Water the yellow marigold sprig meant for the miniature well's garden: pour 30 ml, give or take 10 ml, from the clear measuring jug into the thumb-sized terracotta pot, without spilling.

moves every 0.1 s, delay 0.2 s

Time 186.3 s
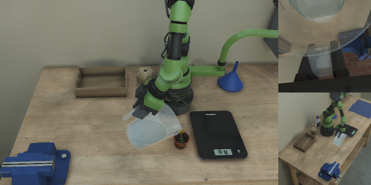C543 R499655387450587502497500400022

R506500501501500507500
R506500501501500507500
R506500501500500507500
R506500500500500506500
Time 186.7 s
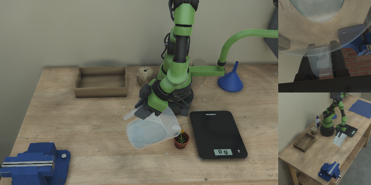C543 R501655387443582502497500400022

R506500500500500506500
R506499500500500506500
R505499500500500506500
R503499500501500506500
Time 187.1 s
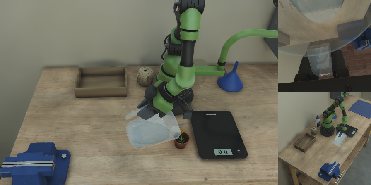C543 R503655387436577502497500400022

R502500500501500505500
R501499500500500504500
R502499500500500503500
R502499501500500503500
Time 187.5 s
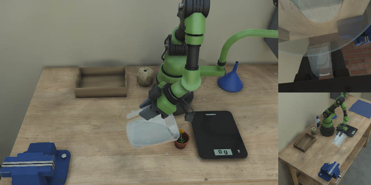C543 R504655387431572502497500400022

hold
R501499500
hold
hold
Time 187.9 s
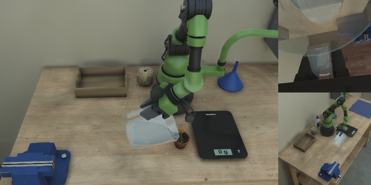C543 R505655388428570502497500400022

hold
hold
hold
R501499500500500501500
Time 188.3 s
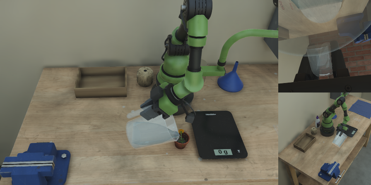C543 R505655387428570502497500400022

hold
R501498500
hold
hold
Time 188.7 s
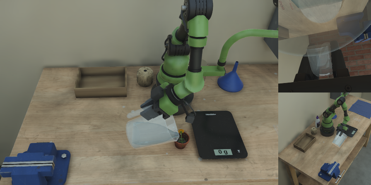C543 R505655387428569502497500400022

hold
hold
hold
R499500500500500499500
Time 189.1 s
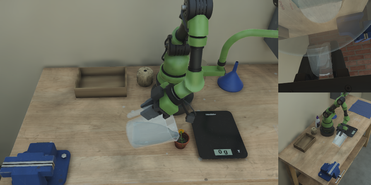C543 R505654387428569502497500400022

R498501500500500497500
R497500501500500494500
R497500501500500492500
R495499501500500491500
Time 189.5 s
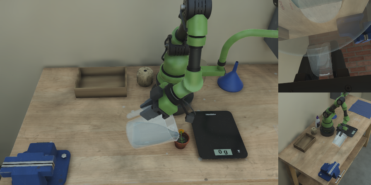C543 R505655387429571502497500400022

R493499500499500490500
R491500500499500489500
R491500500499500488500
R492497500500500489500
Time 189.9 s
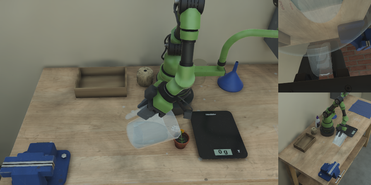C543 R502655388439579502497500400022

R492492499500501489500
R491488497499502489500
R488486496498505488500
R485486498498511487500
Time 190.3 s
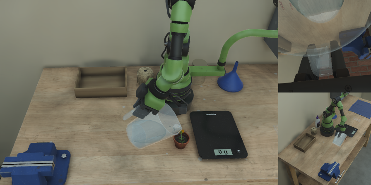C543 R499654388451587503496501400022

R482487499497517485500
R481493501496521485500
R481499501496524485500
R482504502495526486500
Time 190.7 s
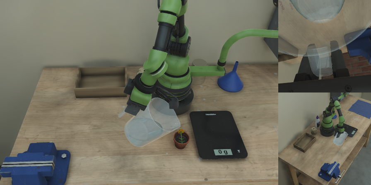C543 R494649387467594506481500402022

R483506503494527487500
R485508504493527489500
R486509504493527490500
R488509504493527491500
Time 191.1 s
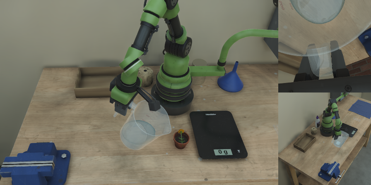C543 R487651388486599507450499413022

R489508504492528491500
R491508503492528492500
R492508503491528493500
R493509502491528495500
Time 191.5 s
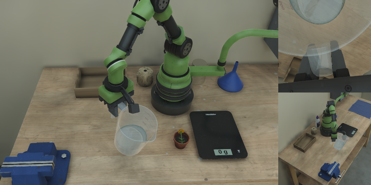C543 R483655389499600500424499435022

R494508502491528496500
R495508501491528496500
R496507500491529497500
R496507498492529498500
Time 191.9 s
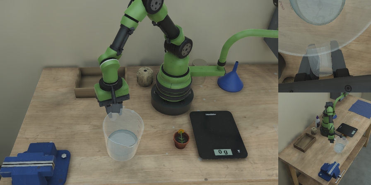C543 R480658390503599489406499466022

R496506497492529499500
R496506496493529499500
R496505495493529500500
R496504493494529500500
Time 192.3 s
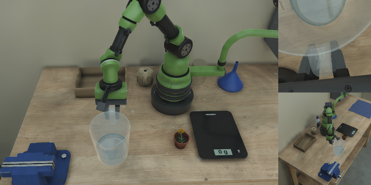C543 R479661389498598479400499502022

R495503491495528501500
R495502490497526501500
R495501490498523501500
R494502491498521500500
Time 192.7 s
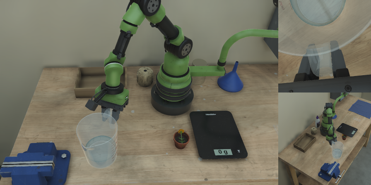C543 R477663387489596476407499538022

R494504491498520500500
R494507491498518500500
R495510491499516501500
R496514493499512501500
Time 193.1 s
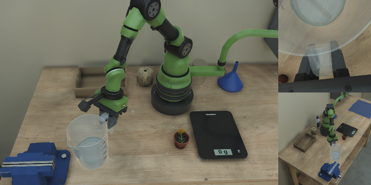C543 R475665384484596479419499558022

R497518495499509501500
R499518497
R499514499
R499508500
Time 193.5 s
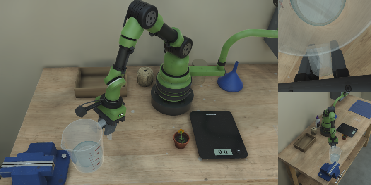C543 R474670382480596482430499571022

hold
hold
hold
R500500500500500500530
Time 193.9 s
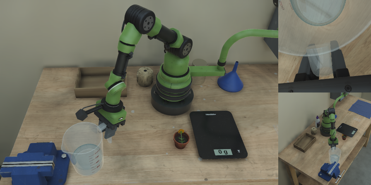C543 R474674382480596481431500572022

hold
hold
hold
R500499501
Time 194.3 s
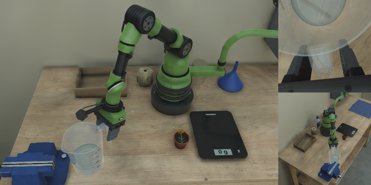C543 R474674382480596481431500572052

R500495501
R501488502500500500520
R502480502
R503472503500500499540
